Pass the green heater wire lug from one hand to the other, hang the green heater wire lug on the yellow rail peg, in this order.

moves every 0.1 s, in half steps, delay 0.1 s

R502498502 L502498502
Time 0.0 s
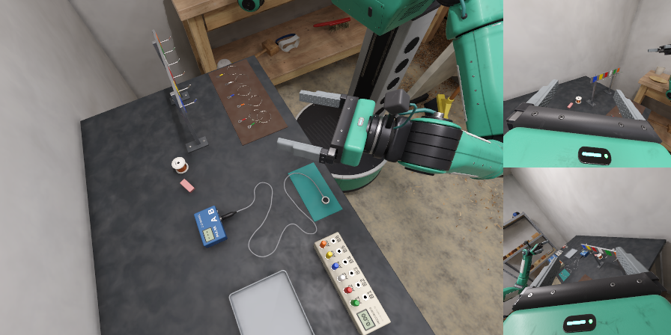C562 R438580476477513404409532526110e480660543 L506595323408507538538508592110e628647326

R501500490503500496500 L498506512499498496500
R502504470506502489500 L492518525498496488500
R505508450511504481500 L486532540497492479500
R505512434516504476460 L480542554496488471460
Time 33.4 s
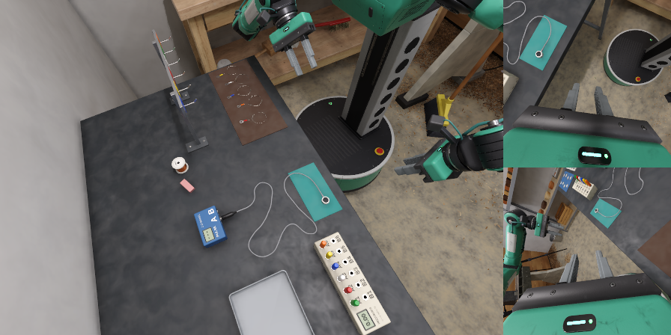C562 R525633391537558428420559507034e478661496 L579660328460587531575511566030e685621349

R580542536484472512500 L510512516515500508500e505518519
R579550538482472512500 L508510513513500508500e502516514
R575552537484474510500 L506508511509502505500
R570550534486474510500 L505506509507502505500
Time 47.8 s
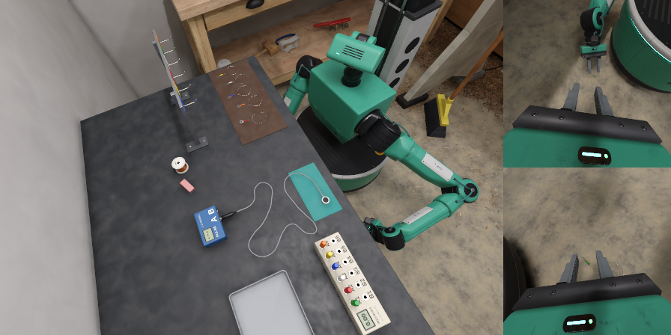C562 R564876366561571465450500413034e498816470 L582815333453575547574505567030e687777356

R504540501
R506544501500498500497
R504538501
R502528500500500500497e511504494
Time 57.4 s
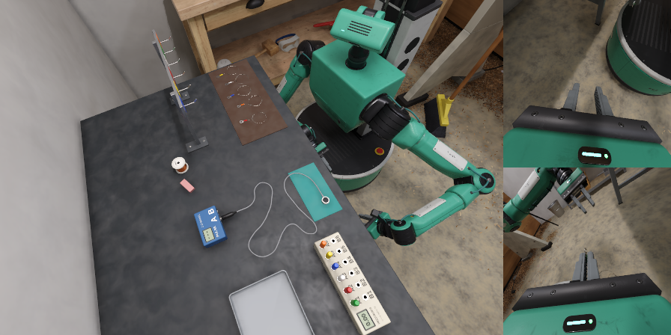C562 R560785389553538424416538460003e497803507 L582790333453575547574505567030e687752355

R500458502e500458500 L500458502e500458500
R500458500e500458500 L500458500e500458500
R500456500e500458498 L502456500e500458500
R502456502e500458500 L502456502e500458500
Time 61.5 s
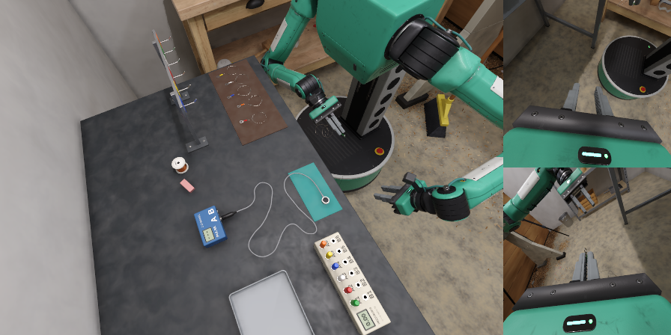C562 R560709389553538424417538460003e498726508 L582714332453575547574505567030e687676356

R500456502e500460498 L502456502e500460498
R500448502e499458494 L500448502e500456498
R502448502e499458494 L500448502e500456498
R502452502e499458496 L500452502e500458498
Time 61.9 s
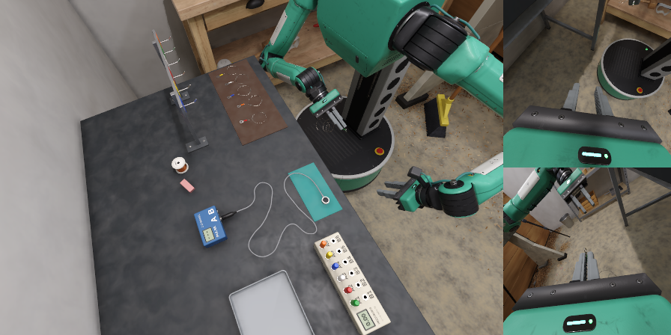C562 R559699389553538424417538460003e497718508 L582704332453575547574505567030e687667356

R502458502e500458498 L502456502e500460500
R500458502e500458500 L502458502e500458500
R500456502e500458500 L500456502e500456500
R500456502e500458498 L500454502e500458498
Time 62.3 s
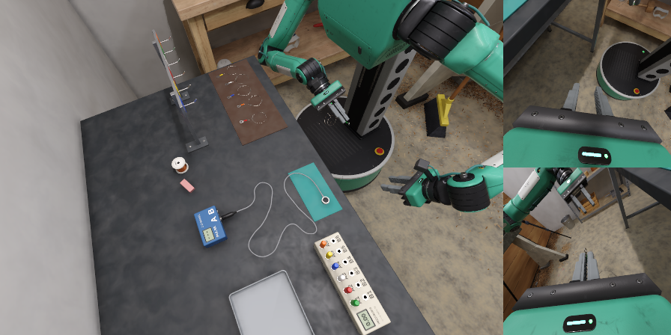C562 R560689389553538424417538460003e497708507 L582694332453575547574505567030e687658356

R502454502e500458498 L500454502e500458498
R502456502e500458500 L502456502e500458500
R500458502e500458500 L502456502e500458500
R499456504e500458500 L500454502e500458498
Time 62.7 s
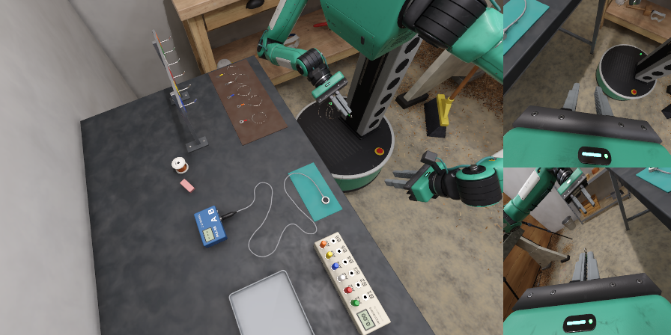C562 R560680389553538424416538460003e497699507 L582685332453575547574505567030e687648356

R499456504e500458500 L500456502e500458498
R502458502e500458498 L500458502e500458500
R502456502e500458498 L502456502e500458500
R500456502e500458498 L502456502e500458500
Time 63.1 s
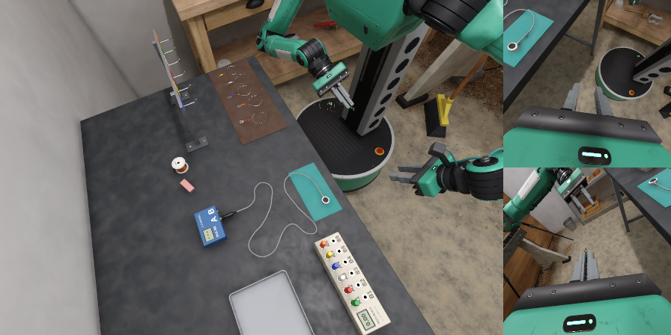C562 R559670389553538424417538460003e497690508 L582676332453575547574505567030e687639355

R500458502e500458498 L499456504e500458500
R502456502e500458498 L499456504e500458498
R502458502e500458500 L500458502e500458500
R500458502e500458500 L502458502e500458500
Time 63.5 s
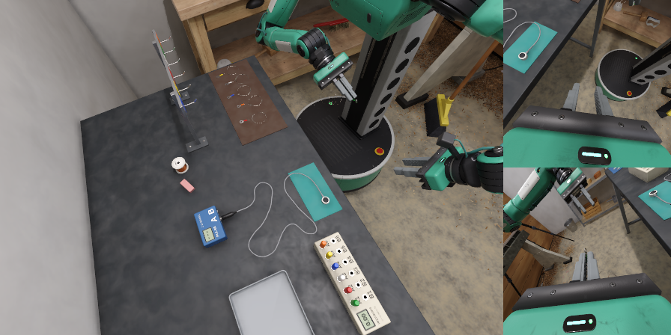C562 R559662389553538424417538460003e497681507 L582668332453575547574505567030e687630356

R500456502e500458498 L502454502e500458500
R501456504e500458498 L502456502e500458500
R501460504e500458500 L500460502e498460500
R500468502e501460504 L500468502e498462500
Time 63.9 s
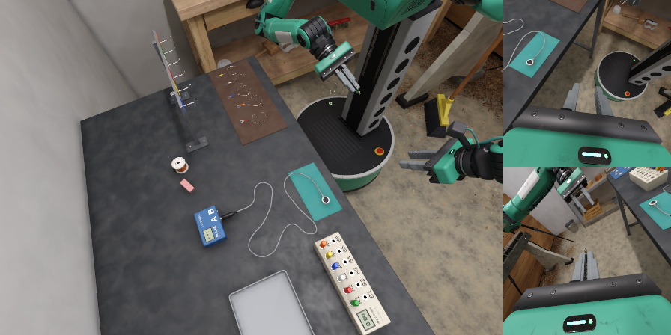C562 R560652389553538424416538460003e497671508 L582657332453575547574506567030e687621356

R500478502e501470504 L500476502e500470500
R502486502e500484500 L502486502e500484500
hold
hold
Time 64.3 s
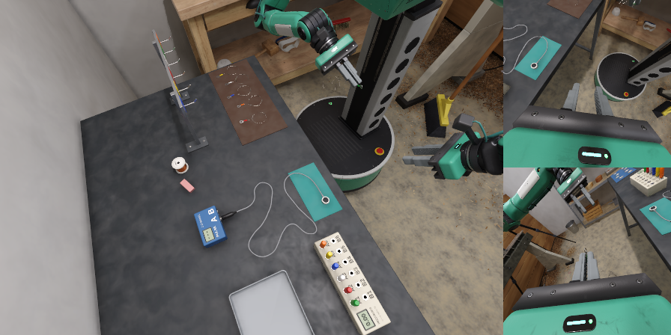C562 R559647389553538424416538460003e498665509 L582653332453575547574506567030e687614356

hold
hold
R480486499495506495500 L483480508499500504500
R456472496489512490500 L462460513497500508500
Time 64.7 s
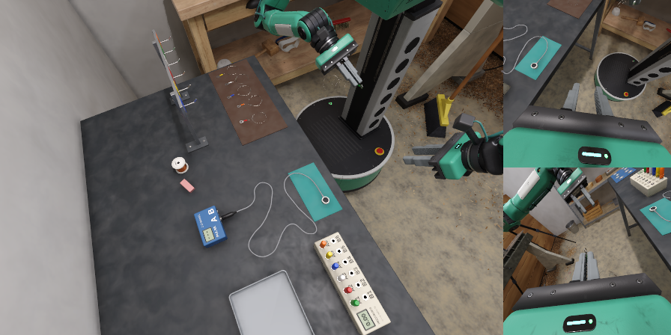C562 R559647389553537424416538460003e498665508 L582652332453575547574506567030e687614356

R436460493484516484500 L443442516497498510500e480496469
R425452489481518479500 L431432518496498512500e473494460
R419450488481520479500 L428430520494498511500e473470450
R417452490481522481500 L426430520494498511500e480436441
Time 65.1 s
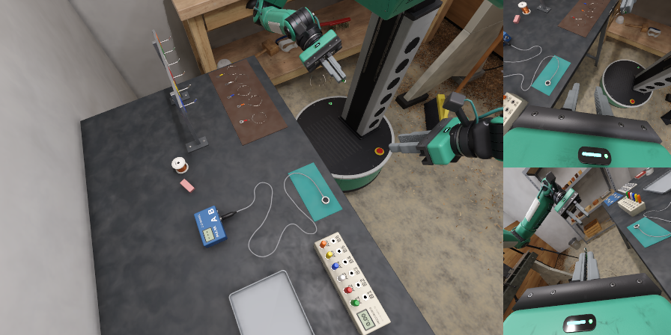C562 R547639387548524416417544465003e497665514 L570641335447573544573512567030e683613349

R416456494479522481500 L424436523496498512500e477414434
R413462498479522479500 L419444529496498512500e467408433
R409468501481522479500 L412454534496498512500e451416432
R408472505481522479500 L412466538496498512500e440430437
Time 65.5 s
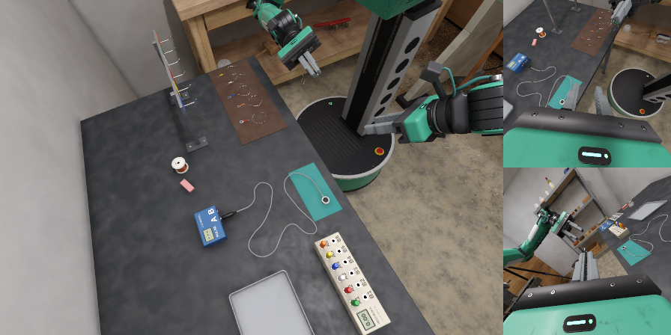C562 R525629385534502406420552472003e496664521 L551627341441569541571521567030e677596335

R406478509479522479500 L409480539496498512500e430434437
R405484513479520479500 L409490543497500510500
R403488516481520479500e440454538 L409498545497500508500
R400492518481522479500e402418536 L411504546497498508500
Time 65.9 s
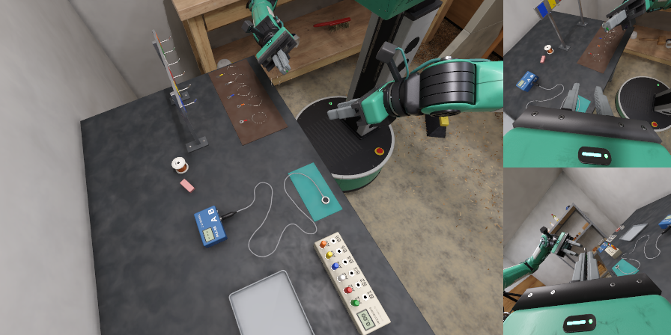C562 R507626386520486403424560475003e493661528 L534623348436566539569527567030e661581321

R398494520481522479506e401410528 L413506546497498508500
R396494521481522479500e439438519 L413506546497498508500e387464459
R400492522481520481500e474470512 L411506546497498508500
R402494518481520481500 L410506548497498508500
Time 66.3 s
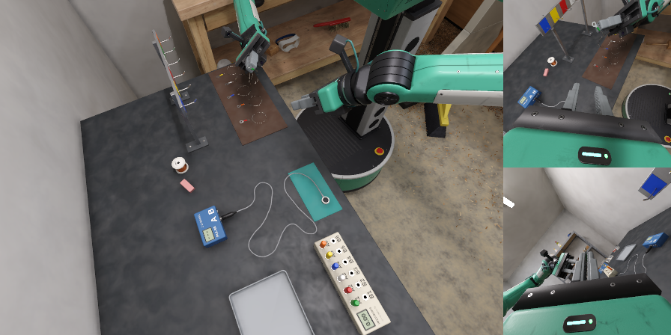C562 R482624391498468405431569478003e475645535 L511625359432563537567532567030e638571311

R407494513482518483500 L413506546495498507500
R416498508486514486500 L413506546495498507500
R427502500491510491500 L415506542497498506500
R439502491495508493500 L424506537497498506500
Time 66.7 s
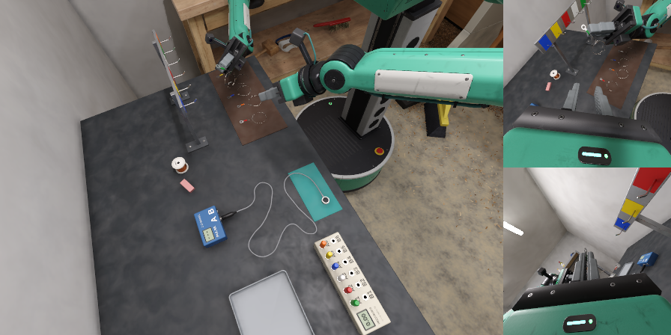C562 R462624393483458411437574477003e473643535 L492627369429561535565537567030e612566307

R449504487 L437504531497498506500
R458506486 L452502523
R467504487 L467500517499500504500
R477502493 L478500511e469504506
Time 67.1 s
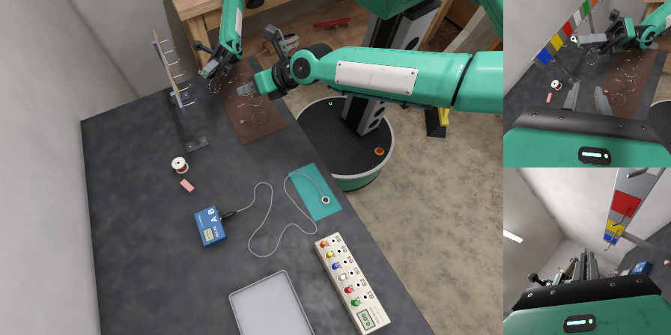C562 R450626390480457412438575478003e470640531 L479628376427559534563539567030e595569308

R490500497 L489498506e481500503
Le490500503
hold
hold
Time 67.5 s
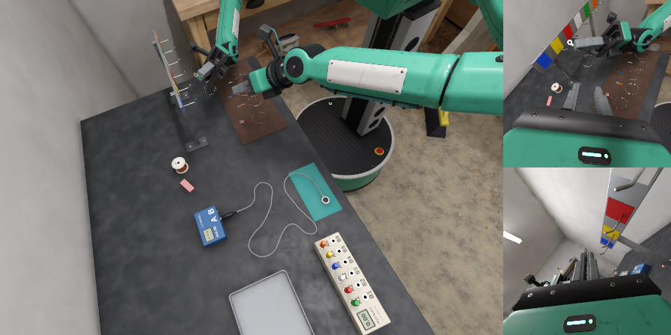C562 R448626389480457412438575478003e469639529 L476628377427559534563540567030e591570308

hold
hold
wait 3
L504500501
R504498503
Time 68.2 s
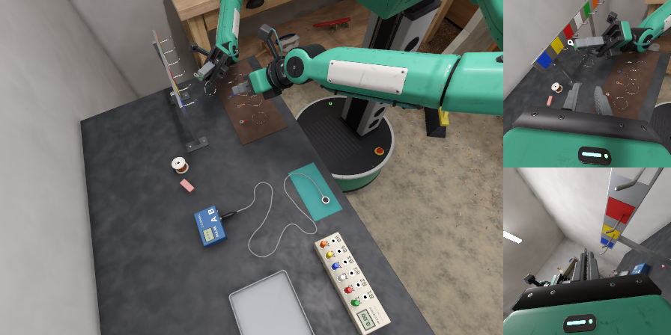C562 R448626389480457412438575478003e469639529 L477628377427559534563540567030e591570308

hold
hold
hold
R494506497
R487514490500498500500
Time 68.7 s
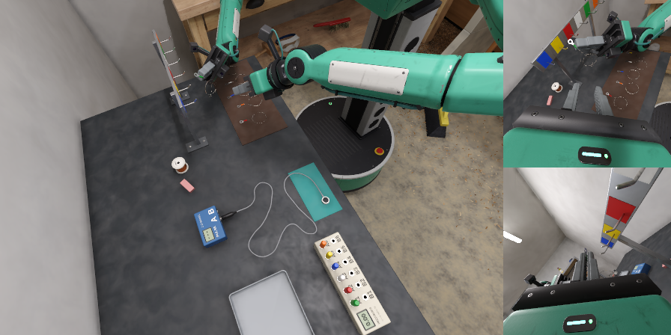C562 R448626389480457412438575478003e469639530 L477628376427559534563540567030e592570308

R484516488
R485514490
R490510497
R494506501
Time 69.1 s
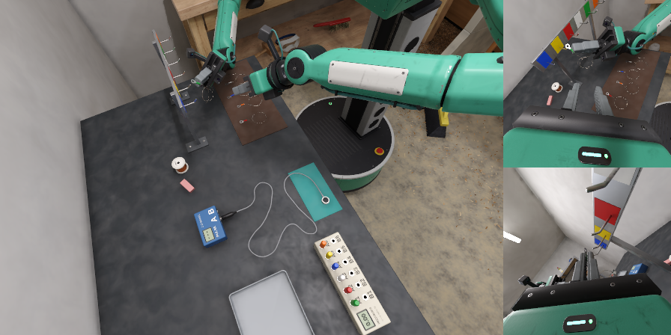C562 R445629387481457412438575477003e467638526 L477628376427559534563540567030e592570308

R498502502
hold
hold
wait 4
R500502502
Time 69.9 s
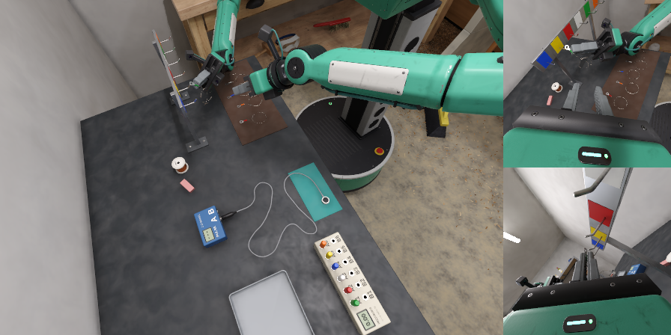C562 R444630386481458412438575478003e467637526 L477628376427559534563540567030e592570308

R497504504
R496504501
R496504501
R496502499
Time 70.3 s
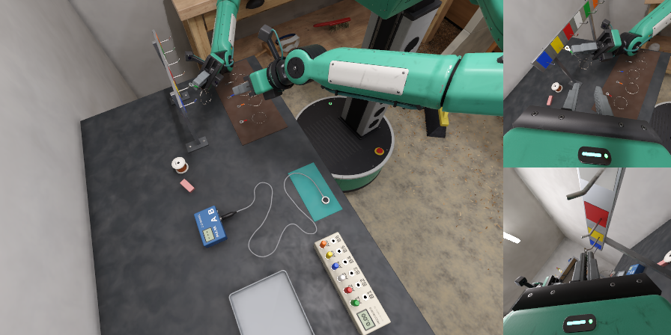C562 R443632386481458412438575477003e467637525 L477628376427559534563540567030e592570308

R496502499
R494504499
R494504499
hold
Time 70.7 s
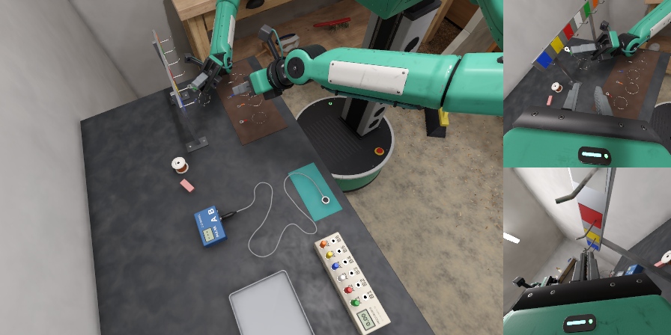C562 R442633386481458412438575477003e466637525 L477628376427559534563540567030e592570308

hold
hold
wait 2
R500498502500498500510
hold
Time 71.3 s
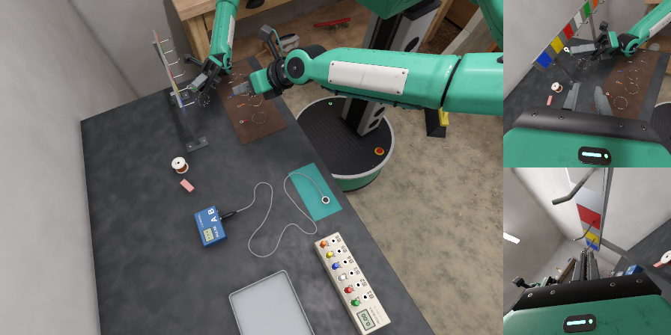C562 R441633386481458412438575477005e466637524 L477628376427559534563540567030e592570308

R502498502500500500500
hold
hold
hold
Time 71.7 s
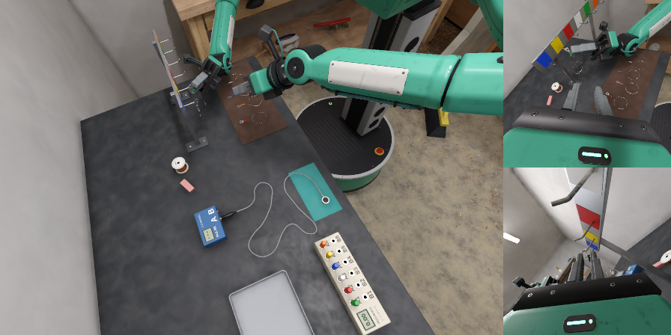C562 R441633386481458411438575477013e466636524 L477628376427559534563540567030e592570308

R501498504
R502500512
R503502519
R503502521
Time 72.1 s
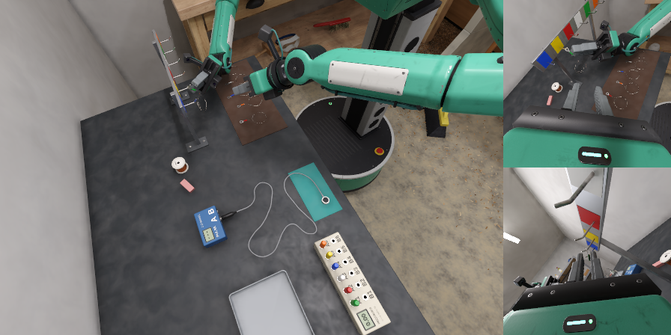C562 R441633387481458411438575477013e466636525 L477628376427559534563540567030e592570308

R503502521
R503502519
R502500512
hold
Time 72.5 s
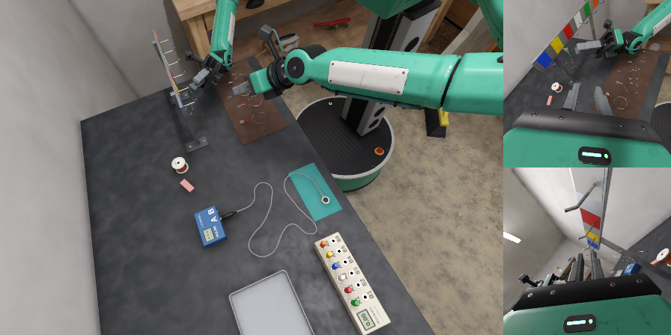C562 R442634391481458411438575477013e466636529 L477628377427559534563540567030e592570308

R502498502
hold
hold
R512490516508504503500
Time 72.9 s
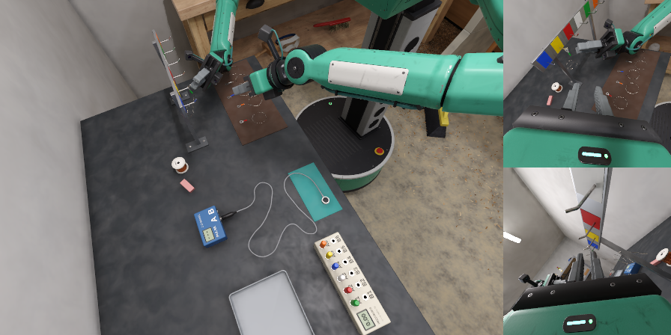C562 R442634391481458411438575477013e466636529 L477628376427559534563540567030e592570308

R522482529514506504516
R530476541519508507500
R534474543521510507500
R532476541521510507500
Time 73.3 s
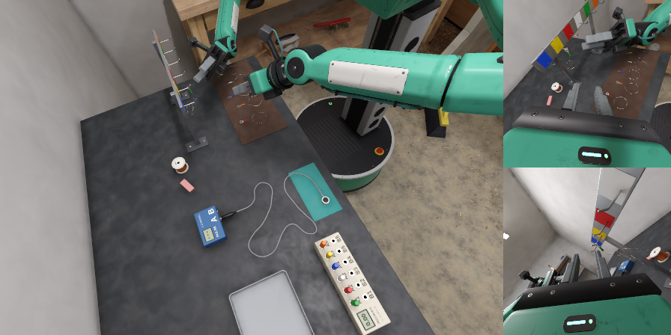C562 R446631398478468408435575489029e469637538 L477628377427559534563540567030e592570308

R529478539519508507500
R527476536515506506500e521508539
R530476533515506506500e483466536
R526480530515506506500e465440531
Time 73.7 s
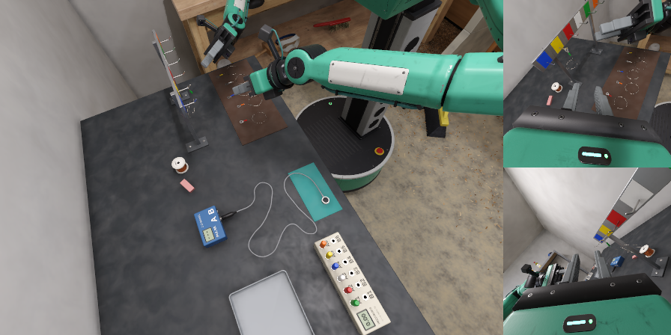C562 R453626406473479406431573503029e477641549 L477628377427559534563540567030e592570308

R517486525511504506500e470446524
R512492516508502503500e482466512
Re492486503
hold
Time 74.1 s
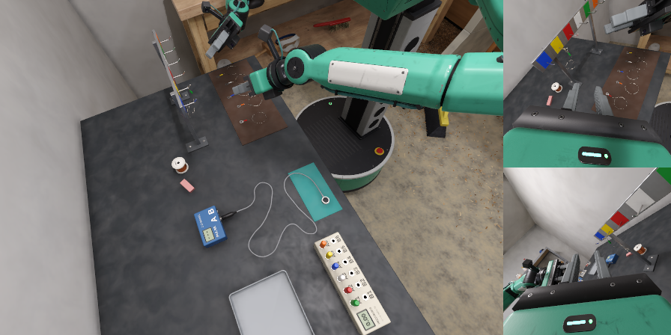C562 R456624410471486405429570511029e471630555 L477628377427559534563540567030e592570308

hold
hold
hold
hold
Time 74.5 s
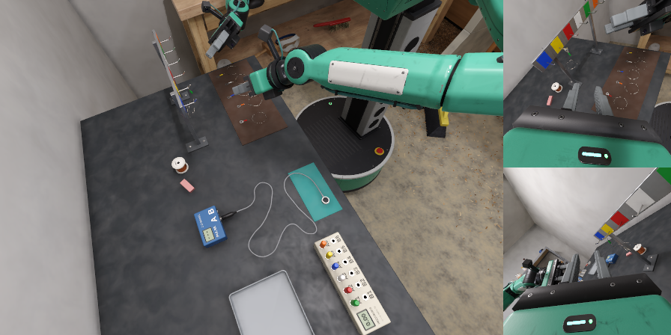C562 R456624410471486405429570511029e471630555 L477628377427559534563540567030e592570308

hold
hold
hold
hold
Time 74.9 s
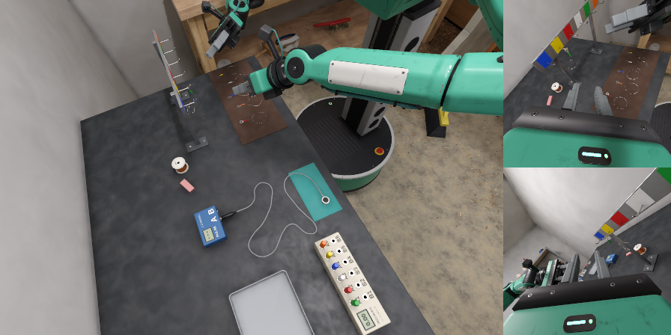C562 R456624410471486405429570511029e471630555 L477628377427559534563540567030e592570308

done
